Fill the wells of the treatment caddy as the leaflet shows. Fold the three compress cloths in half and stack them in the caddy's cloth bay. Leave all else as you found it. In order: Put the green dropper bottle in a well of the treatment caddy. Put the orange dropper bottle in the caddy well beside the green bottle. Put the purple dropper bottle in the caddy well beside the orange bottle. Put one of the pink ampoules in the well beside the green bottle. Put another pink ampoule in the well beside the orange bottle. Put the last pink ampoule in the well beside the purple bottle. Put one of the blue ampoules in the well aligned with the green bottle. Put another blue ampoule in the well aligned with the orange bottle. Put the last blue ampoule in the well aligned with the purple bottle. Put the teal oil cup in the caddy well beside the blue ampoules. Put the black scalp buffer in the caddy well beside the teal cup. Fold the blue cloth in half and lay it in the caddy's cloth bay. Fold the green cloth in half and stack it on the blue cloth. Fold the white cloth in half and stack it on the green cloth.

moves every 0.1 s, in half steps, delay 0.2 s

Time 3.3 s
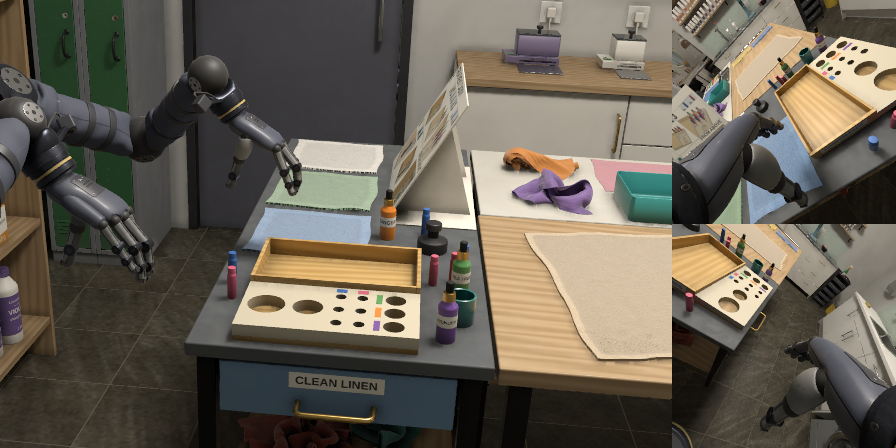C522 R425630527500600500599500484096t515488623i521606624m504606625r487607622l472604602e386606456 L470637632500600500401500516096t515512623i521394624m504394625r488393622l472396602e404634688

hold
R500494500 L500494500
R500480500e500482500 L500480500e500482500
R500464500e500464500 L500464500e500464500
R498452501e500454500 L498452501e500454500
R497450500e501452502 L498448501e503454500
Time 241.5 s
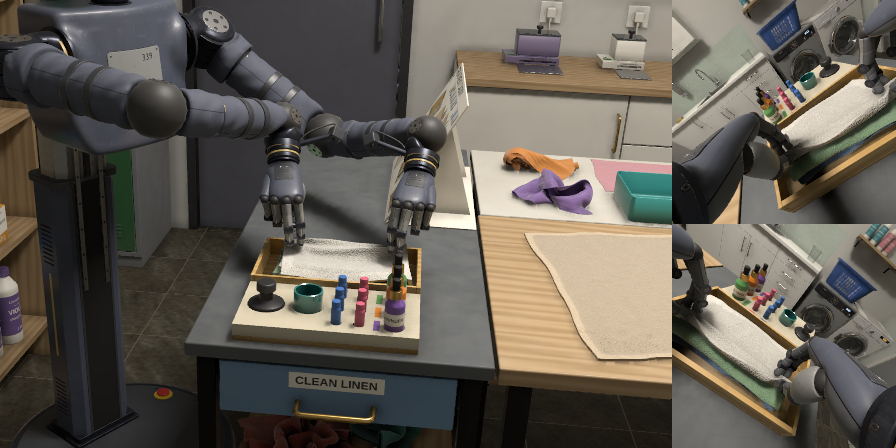C522 R487657616509599490501490401002t511541623i524555625m506561625r490543556l478542551e432593588 L533656611488598482517520596001t522458623i523440626m507444624r489457556l478458551e499633703

R499506506e500512500
Re499504498 L501500502
hold
R499500498
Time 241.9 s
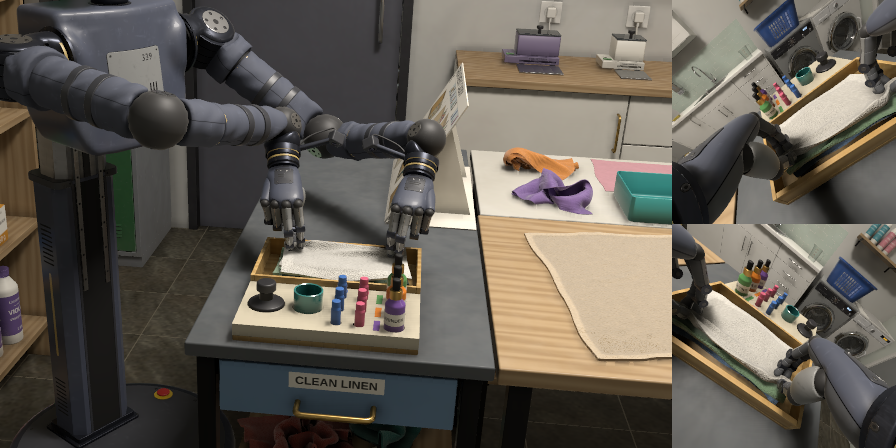C522 R487658618509599490501490401002t511541623i524555625m506561625r490543556l478542551e433596589 L533658613489598483517519597002t522458623i523440626m507444624r489457556l478458551e499634704

hold
hold
Rt506514494i498493497m500490496r500500501e497504497 Lt496486494i499511496m499505497l500500501
R499498498t505502498i499501499m500497498r500499502l500500502e497516500 L500498497t495498498i500504498m499498499r500502504l501501503
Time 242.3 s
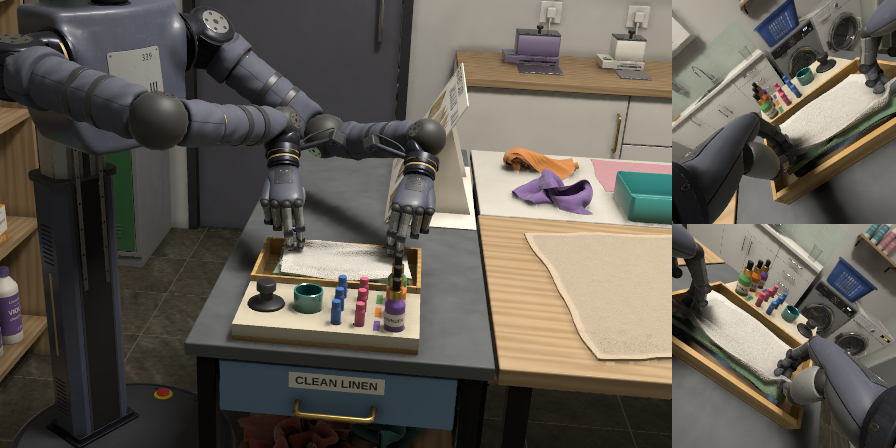C522 R487658618509599490501490401002t511541623i524555625m506561625r490543556l478542551e432596588 L533658613489598483517519597002t522458623i523440626m507444624r489457556l478458551e499634704

R499498498t504489501i500509500m500504499r500498505l501497505e495518497 Lt494511501i500495499m500491501r501504506l501502507
R500496497t504485502i500512501m500507500r500498508l501496506e496514498 L500496497t493515502i500493500m500489502r500501505l501501505
R500496497t502485502i500511501m500508501l501498506 L499496498t495515501i500492500m500490501r500500503l500501502
R500496497t500492501i500505501m500504501r500499505 L499494498t498508500i500496500m500495500r500500502l500500502
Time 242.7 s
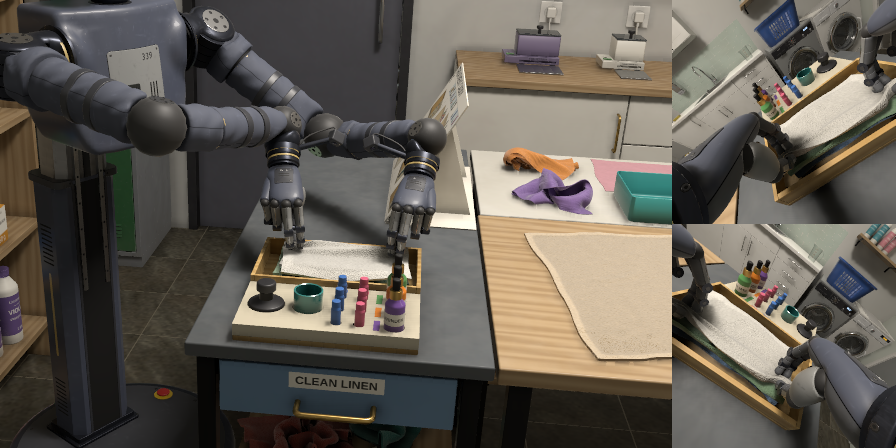C522 R487658617509599490501490401016t515532623i524563625m506564625r490541561l479539556e432599588 L533658612489598483517519597016t517467624i523436625m506436625r490460562l479460557e499633704

R499498498t500498500i500501500m500501500r500500502 L499498498t500502500m500499500r500500502
R499496498r500500501 L500498497r500500502
R499496498t500501500 L499496498r500500502l500500501
R500494500 L499494498r500500502
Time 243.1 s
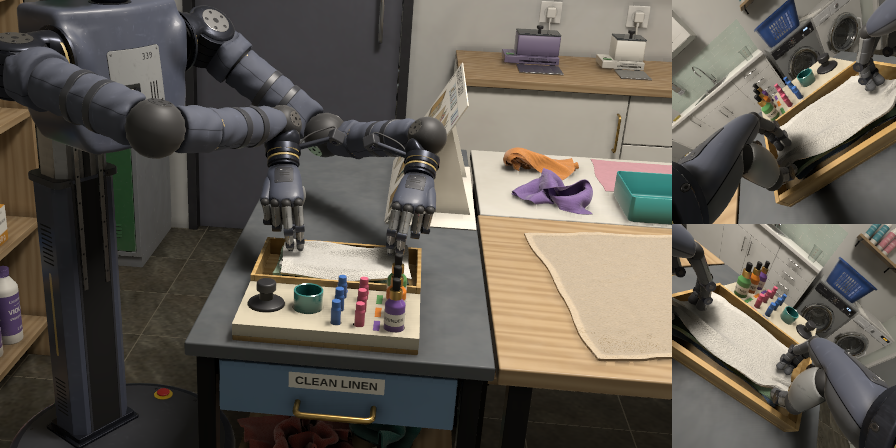C522 R487657617509599490501490401028t515525624i524568625m506568625r490540566l479539559e431598587 L533657612489598483517519597028t515475624i523432625m506432625r490460564l478460558e499633703

R500494500 L500494500
R500492503 L500492503
R500490503 L499490506
R501486504 L499486506
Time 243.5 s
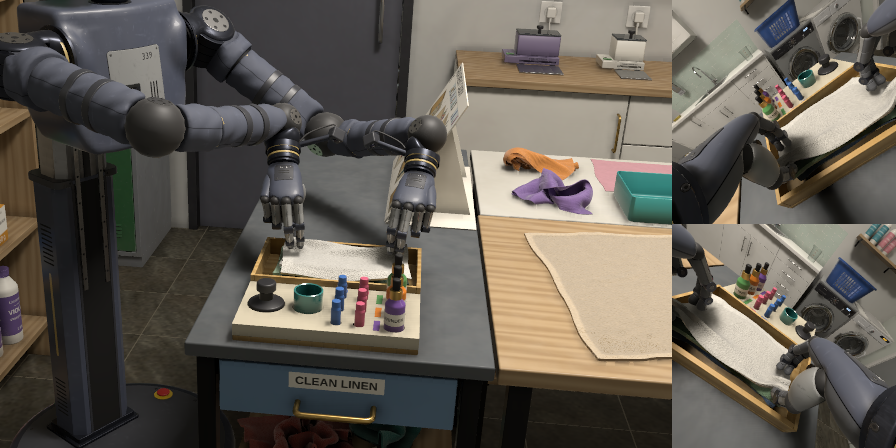C522 R487656617509599490501490401027t515526624i524568625m506568625r490540566l479539559e431598587 L533656612489598483517519597027t515474624i523432625m506432625r490460566l478460559e499632703

R499482506 L499482506
R501478507 L499478506
R501472507e505480503 L499472506
R499470506e505472503 L501468504
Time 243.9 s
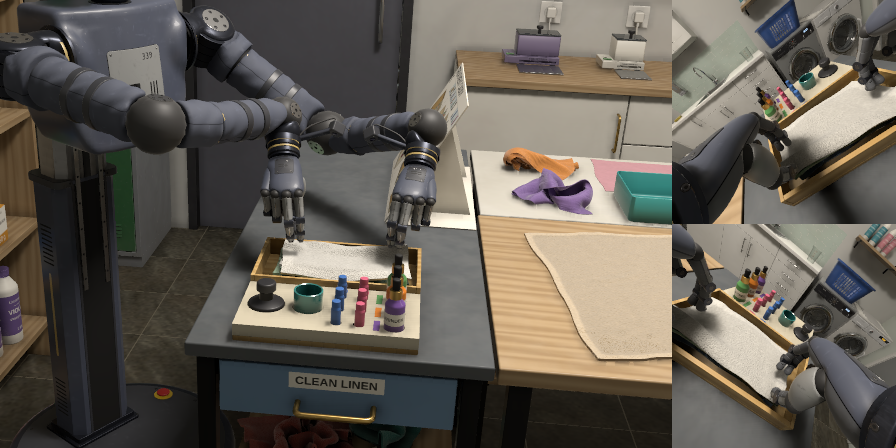C522 R487652618509599490501490401027t515526624i524568625m506568625r490540566l479539559e432596588 L533652613489598483517519597027t515474624i523432625m506432625r490460566l478460559e500632704

R500472503e505472503 L501470504
R500476503e502474499 L500476503
R500486500 L498488501
R500494500
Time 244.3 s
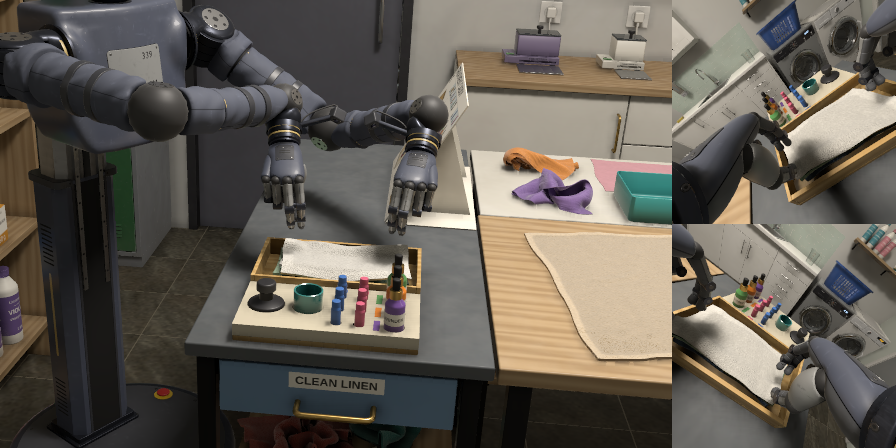C522 R487646619509599490501490401027t515526624i524568625m506568625r490540566l479539559e433591588 L533646614489598483517519597027t515474624i523432625m506432625r490460566l478460559e501630704

hold
hold
R496496498500496500500t500491500i500508500m500509500 L497496505500498500500t500509500i500491500m500491500
R491490495500492500500t500483500i500517500m500517500 L492490509503496500500t500517500i500483500m500483500
R482480491500488500500t500476500i500523500m500523500e488470479 L489482515503492500500t500524500i500477500m500477500
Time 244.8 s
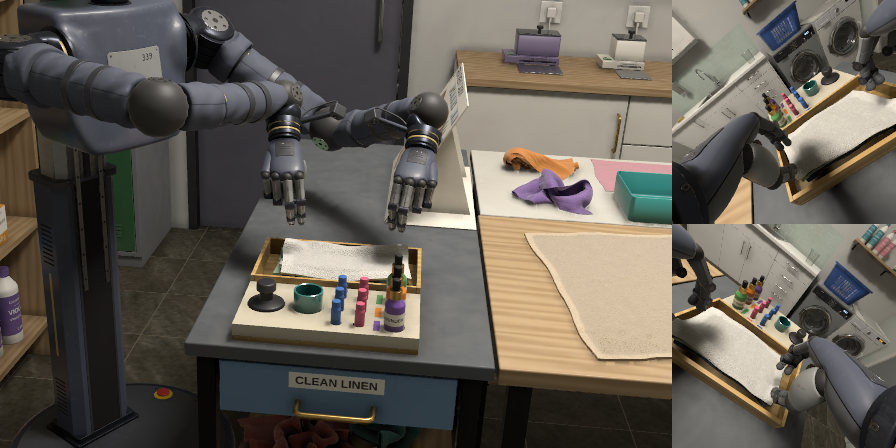C522 R487646619509599490501490401028t515525624i524568625m506568625r490540566l479539559e432590588 L533645614489598483517519597028t515475624i523432625m506432625r490460566l478460559e502630705

R474474488500486503500t500474500i500526500m500525500e483450473 L484476521503488500500t500526500i500475500m500475500e500504513
R466466484501480504500t500478498i500519499m500522500e475430469 L480470529504484499500t500522499i500481500m500478500e501506536
R459462482501476504500t500487498e465416467 L475464536503480497500t500513498
R455462480503476503500i500504499e457422463 L472464541504480499500i500495499
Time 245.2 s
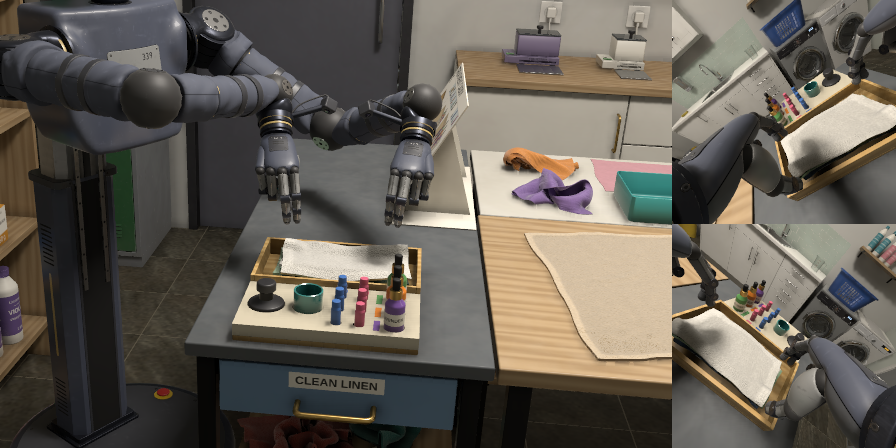C522 R483641617509599491511490401086t515496625i524599626m506597626r490540566l479539559e429580582 L530641618490598484510517598086t515504625i524402626m506403626r490460566l478460559e502631710

R452466480504476505500e451444460 L470466543504482499500
R455472480502474506500 L473474540506480498500
R461480481501474504500e452466464 L475484536507478499500
R461482481501474504500e449456469 L474484537506478501500
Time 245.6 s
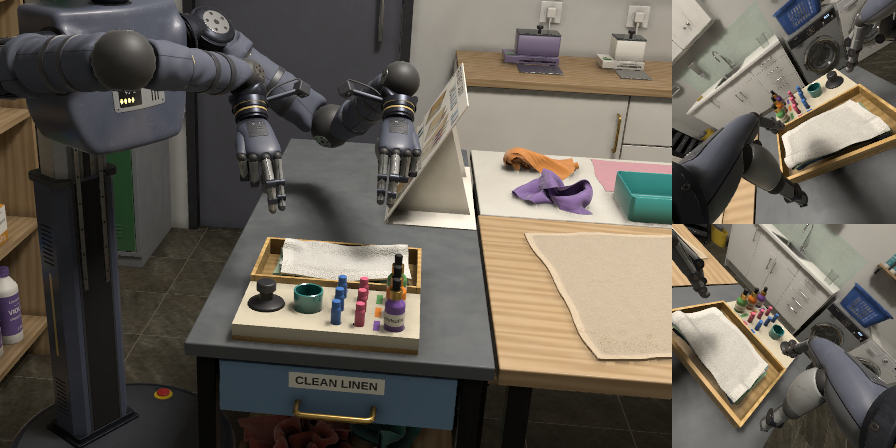C522 R473634613508600494529492405096t515488623i524604625m506606625r490540566l479539559e419567574 L525634627494599486496514599096t515512623i524394624m506394626r490460566l478460559e502632719

R458484480501474504500e442466465 L470486543506478501500
R455484480501474504500e437478461 L470486545507476499500
R454484478503474503500e431486461 L470486545507476499500
R454484478504474505500 L470486545507478499500
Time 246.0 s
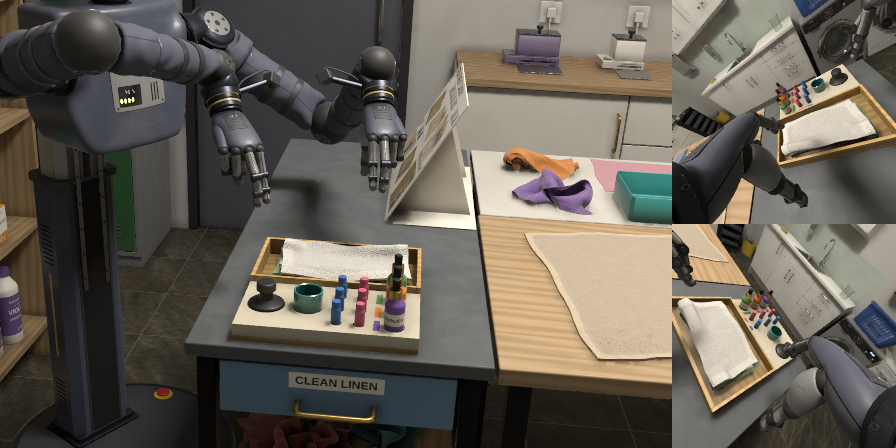C522 R464630609506600496548494412096t515488623i524604625m506606625r490540566l479539559e407560566 L519631636496599490479509597096t515512623i524394624m506394626r490460566l478460559e501632727

R454484478502474506500 L470486545507478499500
R455482480501472504500e423508463 L470486545506478498500
R455482480501474504500 L470488545506476498500
R454484478503474503500 L470488543506478501500
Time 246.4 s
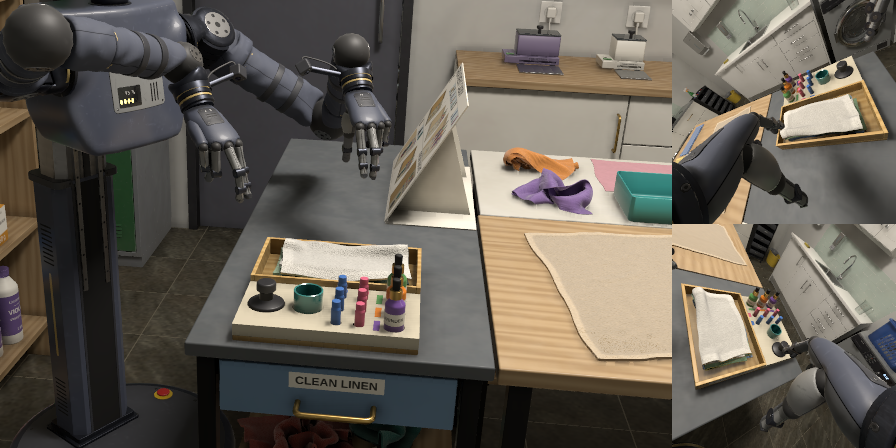C522 R454627604503600499564497423096t515488623i524604625m506606625r490540566l479539559e391560558 L513628646499600494462506592096t515512623i524394624m506394626r490460566l478460559e500631734

R457484479503476503500 L472486538506480501500e506480526
R465486482503480503500 L475490533506484501500e511468530
R471490487500482503500 L482492528504488499500e509472524
R480494491500488503500 L490494519503490500500e507482515
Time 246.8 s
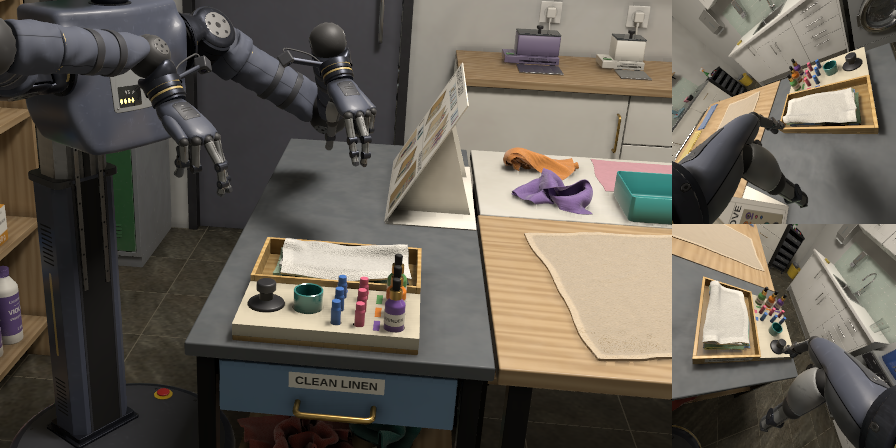C522 R445623600501600500577499437096t515488623i524604625m506606625r490540566l479539559e373562553 L507625655501600497448503585096t515512623i524394624m506394626r490460566l478460559e501627740

R486494493501492502500 L495496512503494500500e506484511
L497498505e504488507
hold
L500500500500500500500
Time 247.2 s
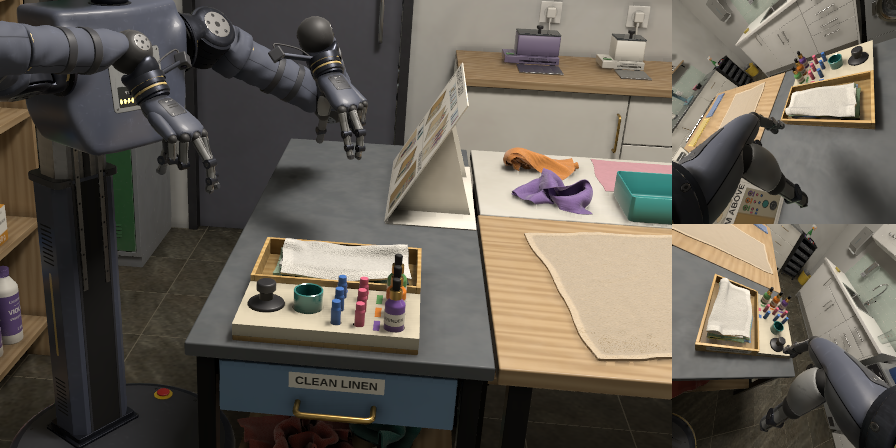C522 R441622598500600501583501444096t515488623i524604625m506606625r490540566l479539559e366563552 L504624659501600499443501582096t515512623i524394624m506394626r490460566l478460559e502624743

hold
hold
hold
hold
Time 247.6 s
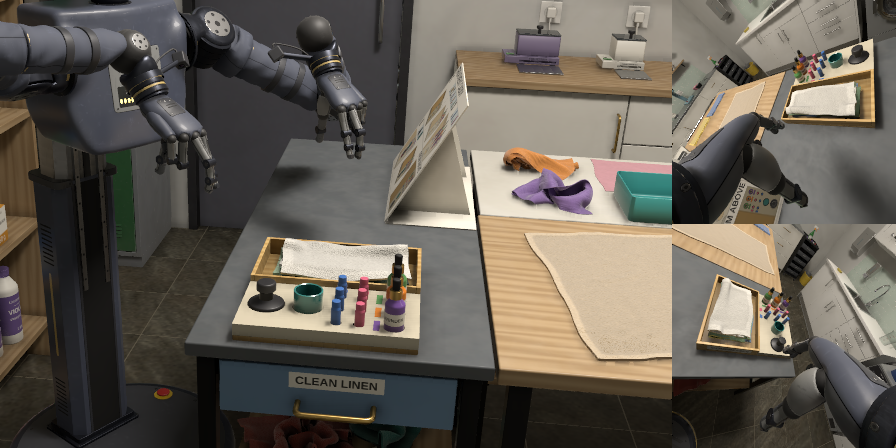C522 R441622598500600501583501444096t515488623i524604625m506606625r490540566l479539559e366563552 L504624659501600499443501582096t515512623i524394624m506394626r490460566l478460559e502623743

hold
hold
hold
hold
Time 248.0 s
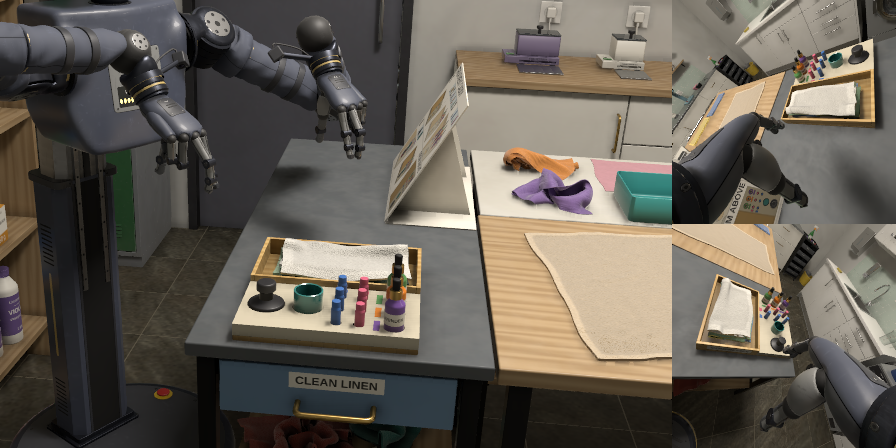C522 R441622598500600501583501444096t515488623i524604625m506606625r490540566l479539559e366563552 L504624659501600499443501582096t515512623i524394624m506394626r490460566l478460559e502623743

hold
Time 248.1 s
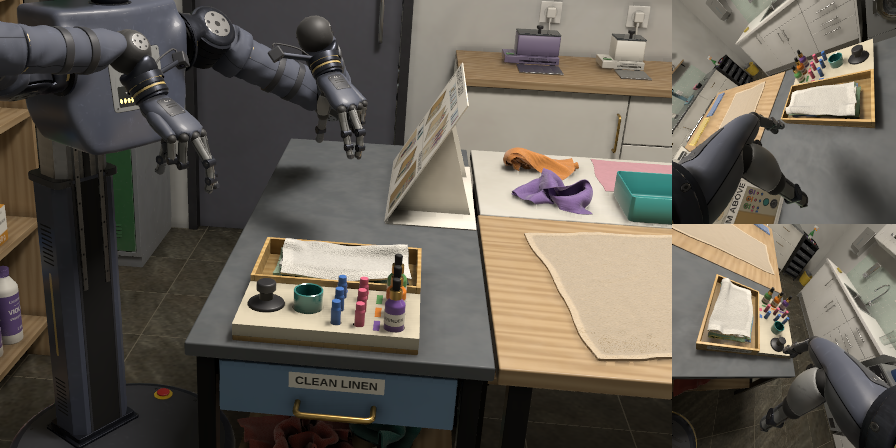C522 R441622598500600501583501444096t515488623i524604625m506606625r490540566l479539559e366563552 L504624659501600499443501582096t515512623i524394624m506394626r490460566l478460559e502623743

hold
hold
hold
hold
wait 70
done
